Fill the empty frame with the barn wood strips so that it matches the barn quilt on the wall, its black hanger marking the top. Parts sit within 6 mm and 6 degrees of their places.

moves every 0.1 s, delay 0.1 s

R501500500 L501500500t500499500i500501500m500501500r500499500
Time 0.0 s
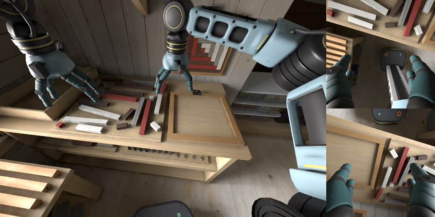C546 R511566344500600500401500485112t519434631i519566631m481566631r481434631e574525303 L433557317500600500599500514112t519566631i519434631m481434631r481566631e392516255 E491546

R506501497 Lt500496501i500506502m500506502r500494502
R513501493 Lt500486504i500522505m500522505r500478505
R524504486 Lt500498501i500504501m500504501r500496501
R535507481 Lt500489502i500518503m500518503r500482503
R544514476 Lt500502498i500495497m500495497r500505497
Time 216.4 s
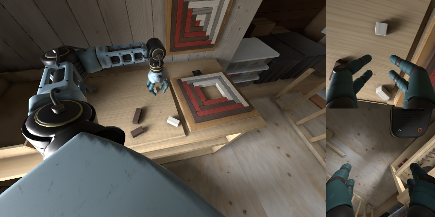C555 R608585228500600500421500562112t519434631i519566631m481566631r481434631e602551155 L493613359500600500592500540034t518525631i519475632m481475631r481526631e422556331 E538555

L467500503500501500500
L456500504500502500500
L445499505
L438499507500503500500
L433499508
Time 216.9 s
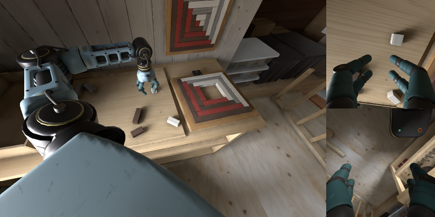C555 R608585228500600500421500562112t519434631i519566631m481566631r481434631e602551155 L475613362501600500592499538034t518525631i519475632m481475631r481526631e409552322 E538555

L432500508500503501500
L431500508500503501500
L431499507500503501500
L431499507500503500500
L431499507500503500500e483490470
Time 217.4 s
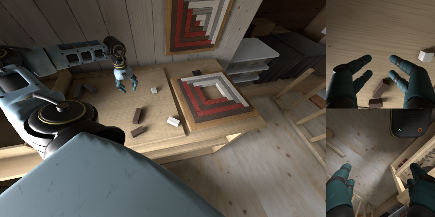C555 R608585228500600500421500562112t519434631i519566631m481566631r481434631e602551155 L450613365500600500594500534034t518525631i519475632m481475631r481526631e400546310 E538555

L432500507500503500500
L432499508500503501500
L432499507500503501500
L431499507500503501500
L431499507
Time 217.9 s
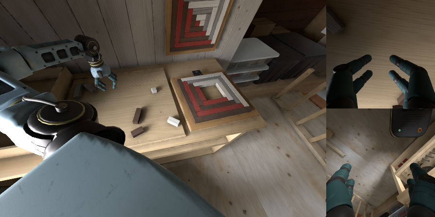C555 R609585228500600500421500562112t519434631i519566631m481566631r481434631e602551155 L421613369501600500595499530034t518525631i519475632m481475631r481526631e394542300 E538555

L431500507500503501500
L432501507501503501500e498504497
L432502507501503501500
L433506508501503501500
L434508507
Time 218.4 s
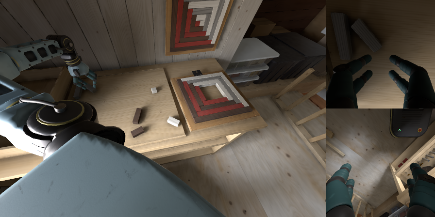C555 R609585228500600500421500562112t519434631i519566631m481566631r481434631e602551155 L390614373501600500597499526034t518525631i519475632m481475631r481526631e393542298 E538555

L441509507500503501500
L449507506
L462504505
L472502503501501501500
L484500502
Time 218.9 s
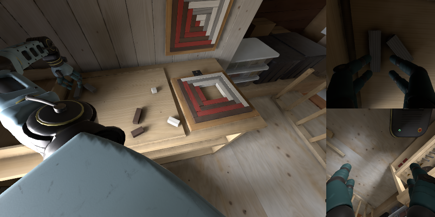C555 R609585228500600500421500562112t519434631i519566631m481566631r481434631e602551155 L371617375501600499597499523034t518525631i519475632m481475631r481526631e396545304 E538555

hold
hold
hold
hold
L500508500t500502501i500499500m500498500r500501500
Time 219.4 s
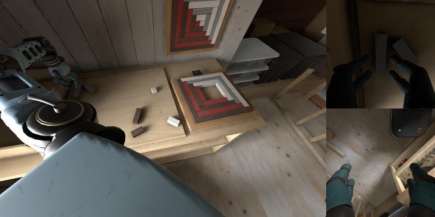C555 R609585228500600500421500562112t519434631i519566631m481566631r481434631e602551155 L368617375500600500597500523034t518525631i519475632m481475631r481526631e397547307 E538555

L500517500
L499523501t500501500
L500523501500500501500r500501500
L500521500
L500518499t500495500i500506500m500505500r500495500
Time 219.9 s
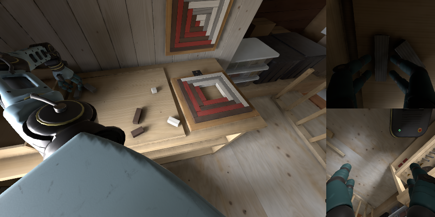C555 R609585228500600500421500562112t519434631i519566631m481566631r481434631e602551155 L368625376500600500597500523036t518526631i519474632m481473631r481527631e399549310 E538555

L500512499
L500506499t500495500i500506500m500505500r500495500
Lt500495500i500506500m500505500r500494500
Lt500499500i500501500m500505500r500494500
L500500499t500498499i500505498m500503499r500496499
Lt500493497i500513495m500511496r500489496
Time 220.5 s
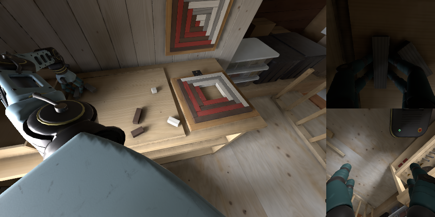C555 R609585228500600500421500562112t519434631i519566631m481566631r481434631e602551155 L368629376500600500597500523027t518521631i519478632m481478632r481521632e400550311 E538555

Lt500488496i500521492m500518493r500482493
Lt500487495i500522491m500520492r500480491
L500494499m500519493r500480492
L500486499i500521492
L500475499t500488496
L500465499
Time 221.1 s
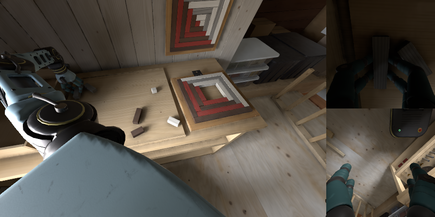C555 R609585228500600500421500562112t519434631i519566631m481566631r481434631e602551155 L368628376500600500597500523024t518520630i519480631m481480631r481520631e400549310 E538555

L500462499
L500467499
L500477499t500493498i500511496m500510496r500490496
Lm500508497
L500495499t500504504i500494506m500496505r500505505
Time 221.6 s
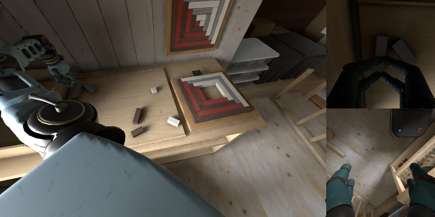C555 R609585228500600500421500562112t519434631i519566631m481566631r481434631e602551155 L368614376499600500597500523000t518509627i519497626m481493626r481506626e397546307 E538555

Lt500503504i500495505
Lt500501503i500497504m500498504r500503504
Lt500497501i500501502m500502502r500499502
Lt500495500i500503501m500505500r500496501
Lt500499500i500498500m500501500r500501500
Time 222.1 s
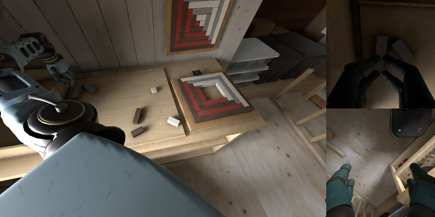C555 R609585228500600500421500562112t519434631i519566631m481566631r481434631e602551155 L368614376500600500597500523002t518511631i519493631m481491631r481510631e397546307 E538555

L500499499500501500500t500515500i500482500m500484500r500516500
L500499498500503500500t500519500i500478500m500479500r500520500
L500502498500505500500
L500506497500507500500
L500509497500506500500
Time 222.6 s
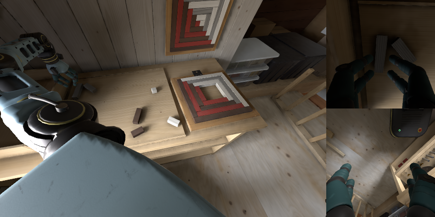C555 R609585228500600500421500562112t519434631i519566631m481566631r481434631e602551155 L368614376500600500598500519036t518527631i519474632m481474632r481526632e397546306 E538555

L500509498500505500500
L500507498
L500503499
hold
hold
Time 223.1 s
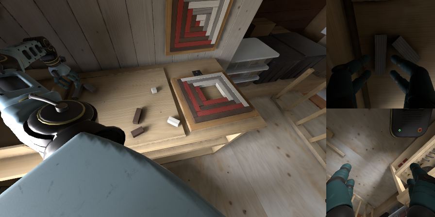C555 R609585228500600500421500562112t519434631i519566631m481566631r481434631e602551155 L368617375500600500599500514040t518528631i519472632m481472631r481528632e398546307 E538555

hold
L500508499500501500500
L500517499
L500523499
L500523499
L501520499
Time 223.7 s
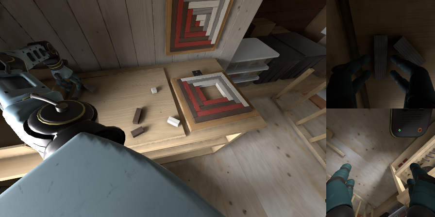C555 R609585228500600500421500562112t519434631i519566631m481566631r481434631e602551155 L368624375500600499599500513040t518528631i519472632m481472631r481528632e399548309 E538555

L500517499t500494500i500506500m500506500r500494500
L501512499
Lt500494500i500506500m500506500r500494500
L500502499t500494500i500506500m500506500r500494500
Lt500494500i500506500m500506500r500494500
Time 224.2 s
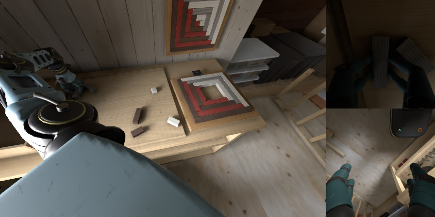C555 R609585228500600500421500562112t519434631i519566631m481566631r481434631e602551155 L368629375500600500599500513027t518521632i519478632m481478632r481521632e400549310 E538555

Lt500498499i500503499m500502499r500498499
Lt500494498i500510497m500510497r500491497
Lt500489495i500517493m500517493r500484493
Lt500486495i500522492m500521492r500479492
L500494499i500521492
L500486499
L500475499
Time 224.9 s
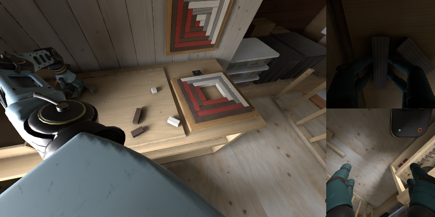C555 R609585228500600500421500562112t519434631i519566631m481566631r481434631e602551155 L368627375500600500599500513024t518519631i519479631m481480631r481520631e399549310 E538555

L500465499
L501463499501500499500
L500467498
L501477499
hold
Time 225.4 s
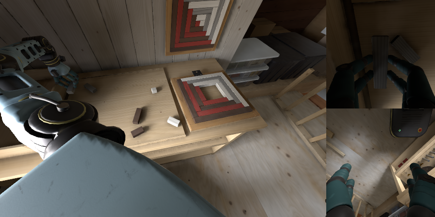C555 R609585228500600500421500562112t519434631i519566631m481566631r481434631e602551155 L368615375500600500599500513024t518519631i519479631m481480631r481520631e397545306 E538555

L500495499
hold
hold
B501500496
B503500484
B506500467
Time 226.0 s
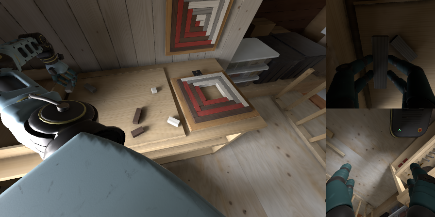C555 R609585228500600500421500562112t519434631i519566631m481566631r481434631e602551154 L368614375501600500599499513024t518519631i519479631m481480631r481520631e398545307 E538555

B510500450
B512500438
B514499431
B514499430
B513500434
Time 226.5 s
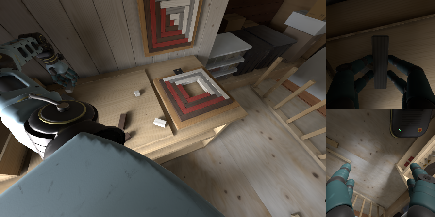C555 R609585228500600500421500562112t519434631i519566631m481566631r481434631e602551154 L368614375501600500599499513024t518519631i519479631m481480631r481520631e397545306 E538555

B511500443
B508500457
B505500474
hold
hold
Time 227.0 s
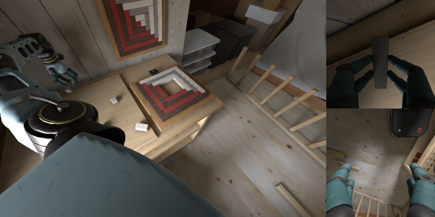C555 R608585228500600500421500562112t519434631i519566631m481566631r481434631e602551154 L367614375500600500599500513024t518519631i519479631m481480631r481520631e397545305 E538555

hold
hold
hold
L510499500500501500500
L520499500500502500500
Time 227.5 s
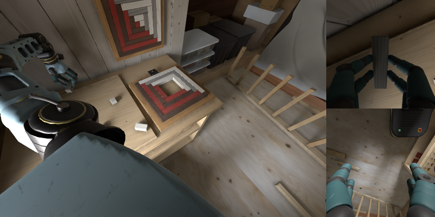C555 R609585228500600500421500562112t519434631i519566631m481566631r481434631e602551155 L368614375500600500599500513024t518519631i519479631m481480631r481520631e397545306 E538555

L534499501500506500500
L544499502500509500500
L556499504500513500500
L564499505500515500500
L569499505500516500500
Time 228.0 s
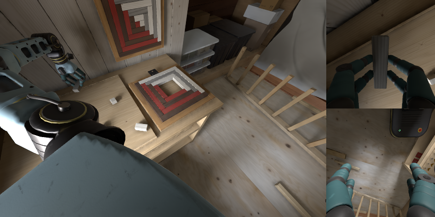C555 R609585228500600500421500562112t519434631i519566631m481566631r481434631e602551155 L381614376500600500600500504024t518519631i519479631m481480631r481520631e396542303 E538555

L570499505500516499500
L571499505500516499500
L571499505499516499500
L571499505499516499500
L571499505500516499500
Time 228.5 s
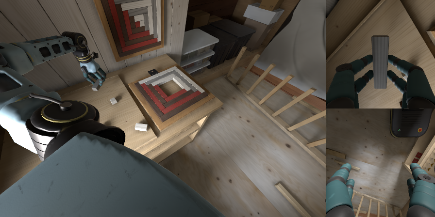C555 R609585228500600500421500562112t519434631i519566631m481566631r481434631e602551155 L413614379499600500598501479024t518519631i519479631m481480631r481520631e398543307 E538555

L570499504500517499500
L570499504500517499500
L570499504500517499500
L571499505500516500500
L571500505500516500500
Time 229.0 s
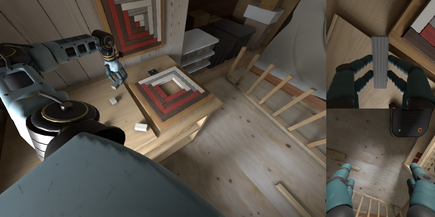C555 R609585228500600500421500562112t519434631i519566631m481566631r481434631e602551155 L439614381500600500591500458024t518519631i519479631m481480631r481520631e403547315 E538555

L571499505500516500500
L570499505501516499500e535516530
L570499505501516499500
L570500505501516499500
L570502505500517500500
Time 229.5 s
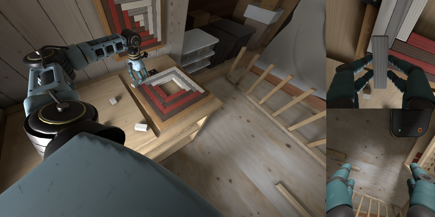C555 R608585228500600500421500562112t519434631i519566631m481566631r481434631e602551154 L468614383500600500579500439024t518519631i519479631m481480631r481520631e416555327 E538555

L570507504500517500500
L568510504500516500500
L561511504501514499500
L552509503501512499500
L539505502501509499500
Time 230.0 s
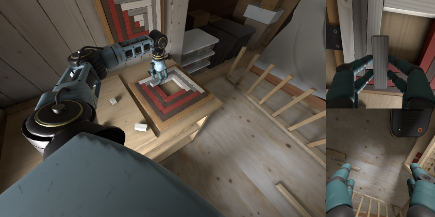C555 R608585228500600500421500562112t519434631i519566631m481566631r481434631e601551154 L499617385499600499561500421024t518519631i519479631m481480631r481520631e442561337 E538555

L528503501501506499500
L516501501
hold
L502499500501501500500
hold
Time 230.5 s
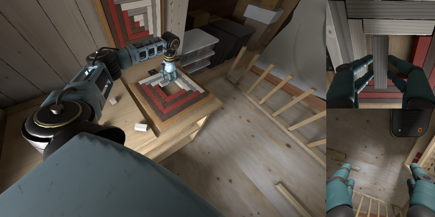C555 R608585228500600500421500562112t519434631i519566631m481566631r481434631e601551154 L509618386500600500556500417024t518519631i519479631m481480631r481520631e448562339 E538555

hold
L499505499500501499500
L499510499500502499500
L499515499
L499515500
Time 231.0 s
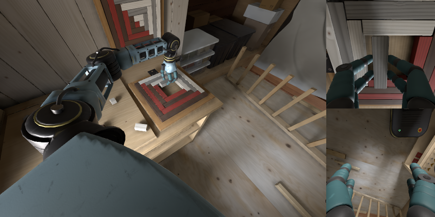C555 R608585228500600500421500562112t519434631i519566631m481566631r481434631e601551154 L509620386500600500554500416024t518519631i519479631m481480631r481520631e448563338 E538555

L499514500
L499513499
L500513499
L500513500
hold
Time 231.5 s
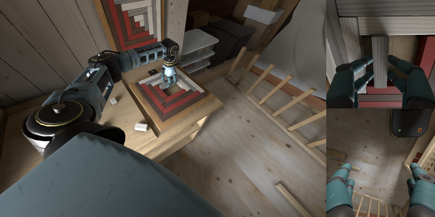C555 R608585228500600500421500562112t519434631i519566631m481566631r481434631e602551155 L509626386500600500554500416024t518519631i519479631m481480631r481520631e449565338 E538555

hold
hold
hold
L500500499500500500500t500491497i500516494m500516494r500485495
L501500498501500501500t500497499i500506498m500505498r500495498
L502498497507500505500t500501500i500499500m500499500r500501500
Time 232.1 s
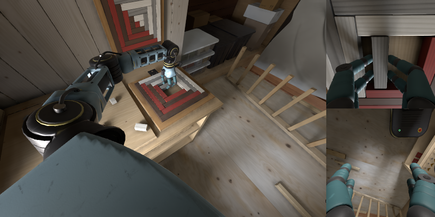C555 R608585228500600500421500562112t519434631i519566631m481566631r481434631e602551154 L509627386500600500554500416024t518520631i519479631m481479631r481520631e449565338 E538555

L502497496513500509500t500503500i500497500m500497500r500503500
L501495497519500512500t500504500i500496500m500496500r500504500
L500494499520500512500
L496495503516500510500t500502500r500503500
L493497508511500507500
